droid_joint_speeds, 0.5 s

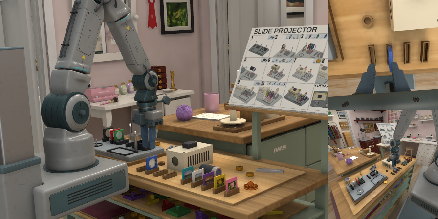R joints -6 18 -7 136 6 26 1, 400 1 107, 0 0 -100, -10 -99 0, 27. Torso joints 509. Base. Camera -792 -1128 505, 74 65 -17, 65 -75 -5

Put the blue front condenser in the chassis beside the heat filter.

[0.06, 0.04, 0.01, 0.03, 0.02, -0.07, -0.08, 0.76, 0.000, 0.000, 0.000, 0.000]
